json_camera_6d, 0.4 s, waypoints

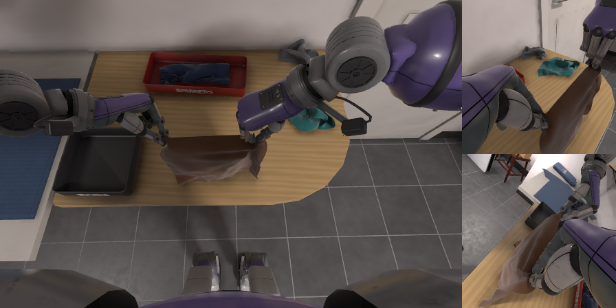R 49 -33 454, -1 35 94, -100 7 -3, 0, tips 15 39 124, 17 53 124, 6 45 63, -10 43 56. L -139 -32 458, 42 58 69, -51 79 -35, 0, tips 14 -42 126, 16 -52 126, 6 -45 62, -10 -43 56. Base. Head 0 66. Camera 639, 0 -41 -91
{"right": {"position": [0.049, -0.033, 0.454], "rotation": [0.074, 0.935, -0.347, -0.997, 0.068, -0.031], "gripper": 0.000, "thumb": [0.015, 0.039, 0.124], "index": [0.017, 0.053, 0.124], "middle": [0.006, 0.045, 0.063], "ring": [-0.010, 0.043, 0.056]}, "left": {"position": [-0.139, -0.032, 0.458], "rotation": [0.751, 0.205, -0.628, -0.508, 0.786, -0.352], "gripper": 0.000, "thumb": [0.014, -0.042, 0.126], "index": [0.016, -0.052, 0.126], "middle": [0.006, -0.045, 0.062], "ring": [-0.010, -0.043, 0.056]}, "base": [0.000, 0.000, 0.000], "head": [-0.001, 1.153]}

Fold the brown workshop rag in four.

{"right": {"position": [0.050, -0.048, 0.497], "rotation": [0.062, 0.953, -0.296, -0.998, 0.059, -0.021], "gripper": 0.000, "thumb": [0.016, 0.053, 0.118], "index": [0.020, 0.040, 0.119], "middle": [0.006, 0.044, 0.063], "ring": [-0.010, 0.043, 0.056]}, "left": {"position": [-0.139, -0.047, 0.500], "rotation": [0.806, 0.161, -0.569, -0.437, 0.810, -0.390], "gripper": 0.000, "thumb": [0.017, -0.064, 0.118], "index": [0.020, -0.032, 0.117], "middle": [0.006, -0.045, 0.063], "ring": [-0.010, -0.043, 0.056]}, "base": [0.000, 0.000, 0.000], "head": [-0.001, 1.150]}
